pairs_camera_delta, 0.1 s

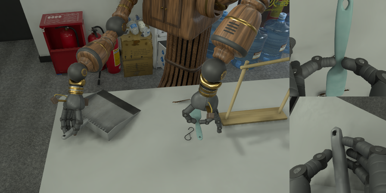R -288 135 994, -8 100 -1, -70 -5 72, 23, tips 0 -18 145, 23 16 146, 0 23 146, -23 16 146. L 196 99 924, -9 78 62, -99 -10 -1, 7, tips 0 15 129, 23 -78 145, 0 -10 130, -23 -78 145. Camera 1584, -1 -72 -69

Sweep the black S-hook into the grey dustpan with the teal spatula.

R: position x=+0 y=-1 z=+0 rotation rx=+0.0 ry=+0.1 rz=+0.0 grip=-15 thumb thumb_x=+0 thumb_y=+5 thumb_z=-2 index index_x=+0 index_y=-4 index_z=-1 middle middle_x=+0 middle_y=-4 middle_z=-1 ring ring_x=+0 ring_y=-3 ring_z=-1 | L: position x=-17 y=-42 z=+1 rotation rx=-0.1 ry=-8.3 rz=-3.7 grip=-7 thumb thumb_x=+0 thumb_y=-8 thumb_z=-5 index index_x=+0 index_y=+0 index_z=+0 middle middle_x=+0 middle_y=+11 middle_z=-7 ring ring_x=+0 ring_y=+0 ring_z=+0
